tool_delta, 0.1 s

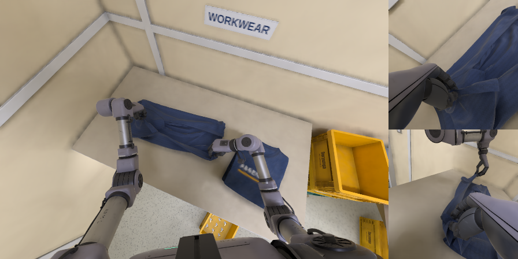R 113 745 131, -19 95 -25, -94 -10 32, 0, tips 16 47 121, 22 61 126, 5 60 126, -11 54 122, -30 55 109. L -310 685 335, -8 98 -15, -50 -17 -85, 0, tips 16 -48 120, 22 -61 126, 5 -59 125, -11 -53 122, -30 -54 109. Base. Camera 802, 0 93 36, 100 0 0

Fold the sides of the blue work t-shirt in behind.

R494499501500502500500t505531480i498475489m500486494r500499499l500501500 L496482509498498504500t505470481i498526489m500512495r500501500l500500500 B500500500
